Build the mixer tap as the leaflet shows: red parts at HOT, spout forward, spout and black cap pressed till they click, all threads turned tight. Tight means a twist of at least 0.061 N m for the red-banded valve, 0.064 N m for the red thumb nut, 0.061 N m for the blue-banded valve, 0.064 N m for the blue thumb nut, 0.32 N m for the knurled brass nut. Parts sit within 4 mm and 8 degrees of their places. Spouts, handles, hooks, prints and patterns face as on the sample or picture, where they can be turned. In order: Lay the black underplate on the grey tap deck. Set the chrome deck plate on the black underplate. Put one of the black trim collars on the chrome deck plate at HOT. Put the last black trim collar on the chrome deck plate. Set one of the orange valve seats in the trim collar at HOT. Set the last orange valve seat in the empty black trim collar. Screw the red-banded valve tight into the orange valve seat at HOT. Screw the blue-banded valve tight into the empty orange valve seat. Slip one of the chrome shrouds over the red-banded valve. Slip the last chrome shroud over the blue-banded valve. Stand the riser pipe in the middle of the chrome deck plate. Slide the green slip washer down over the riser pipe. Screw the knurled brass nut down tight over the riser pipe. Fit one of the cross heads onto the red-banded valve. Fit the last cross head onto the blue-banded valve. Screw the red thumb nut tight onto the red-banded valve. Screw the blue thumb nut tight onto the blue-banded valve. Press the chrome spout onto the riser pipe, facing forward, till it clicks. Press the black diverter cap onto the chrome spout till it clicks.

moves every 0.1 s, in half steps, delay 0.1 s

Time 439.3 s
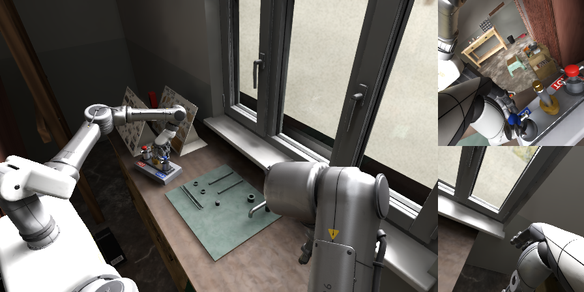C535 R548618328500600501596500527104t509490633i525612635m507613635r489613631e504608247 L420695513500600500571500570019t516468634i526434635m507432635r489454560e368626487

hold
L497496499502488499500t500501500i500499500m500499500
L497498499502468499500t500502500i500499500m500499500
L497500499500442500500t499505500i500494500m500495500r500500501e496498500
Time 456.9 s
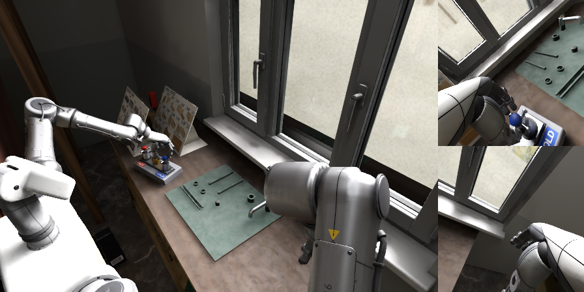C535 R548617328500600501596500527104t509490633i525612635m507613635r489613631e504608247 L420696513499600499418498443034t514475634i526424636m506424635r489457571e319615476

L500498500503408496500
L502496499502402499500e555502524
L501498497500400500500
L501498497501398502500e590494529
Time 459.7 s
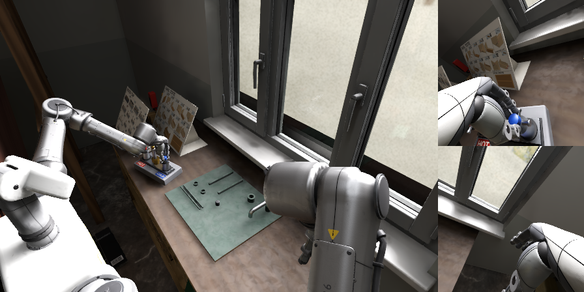C535 R548618328500600501596500527104t509490633i525612635m507613635r489613631e504608247 L420696513499600500466499406018t515468634i526435636m507433636r489456566e325616479

L495500498499606498500e454488476
L496500500499590498500
L496498500498572496500
L496498502497564499500
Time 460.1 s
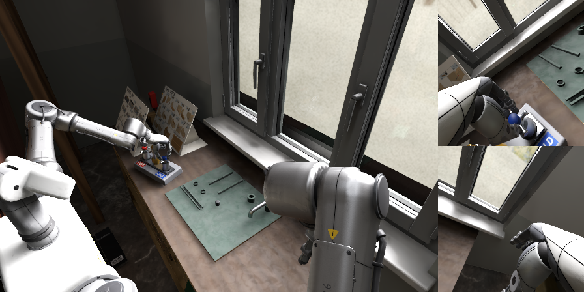C535 R548618328500600501596500527104t509490633i525612635m507613635r489613631e504608247 L420696512499600500410499457018t516467634i526433636m507433636r489455563e319613475

L496498502499562498500
L497498499500564500500t500494499r500499500
L498498496500566500500t500496499i499507498m500501499e523528520
L499500494498568501500t500496499m500501499r500500501
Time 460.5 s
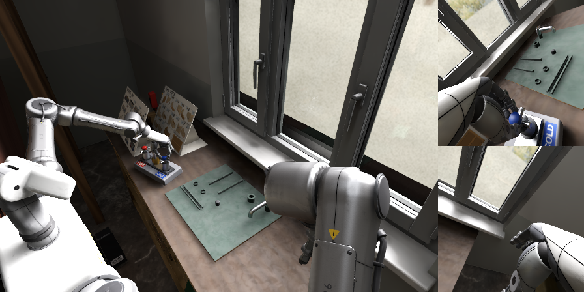C535 R548618328500600501596500527104t509490633i525612635m507613635r489613631e504608247 L420696513500600501400500497017t516467634i526432637m507434635r489455563e322614478

L496498497498582501500t500495499i499508498
L498498496498600501500t500495499
L498498496498608501500t500495499m500503499
L499498498500610500500t500493499
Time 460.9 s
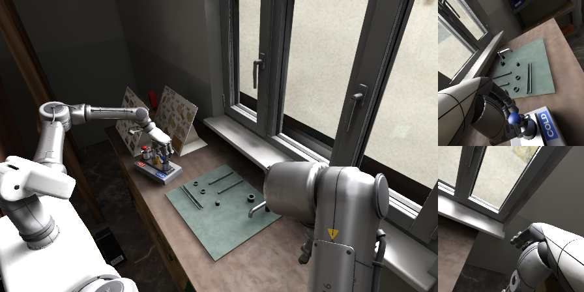C535 R548618328500600501596500527104t509490633i525612635m507613635r489613631e504608247 L420696513500600500419500559018t516467634i527434636m507433635r489455564e335622484

L497498499500610500500t500493498r500499499e606532525
L497500499501608502500t500492498
L500500500502608504500t500493498e607514509
L500498500502602504500
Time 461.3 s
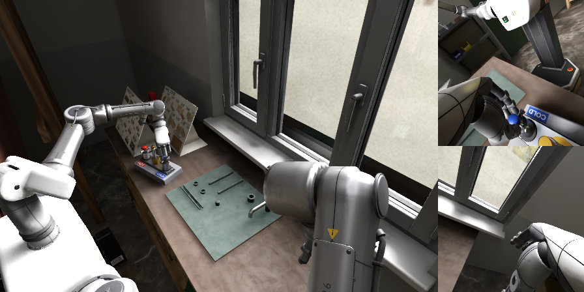C535 R548618328500600501596500527104t509490633i525612635m507613635r489613631e504608247 L419696513502600500488500599017t516468634i526436636m507433636r489454563e355627488

L500496500502568504500
L500498500502526504500
hold
hold
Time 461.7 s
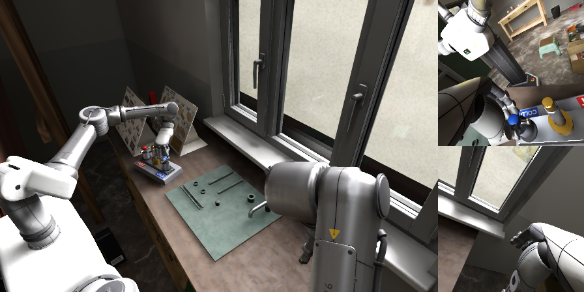C535 R548618328500600501596500527104t509490633i525612635m507613635r489613631e504608247 L420696513501600499528501596017t515468634i526435636m507434635r489454563e362629488

L500498500503518501500e520498499
L500498500503536501500t501486497i498507498m500505498
L500500500503544501500t502478493i498510496m500509496
L499500498500544500500t502476492i497513495m500510496r500500499
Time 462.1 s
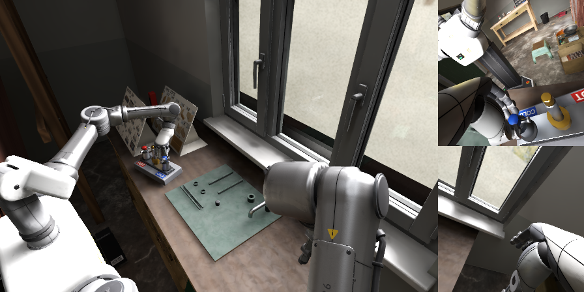C535 R548618328500600501596500527104t509490633i525612635m507613635r489613631e504608247 L420696513500600500544500590017t516467634i526435636m507434635r489454563e365629488

L497500499500544500500t502476492r500499498e525490496
L497498499503542501500t502477492e524478495
L496498500503528501500t502476492i498514495
Lt502476492i498515495m500508497r500500499
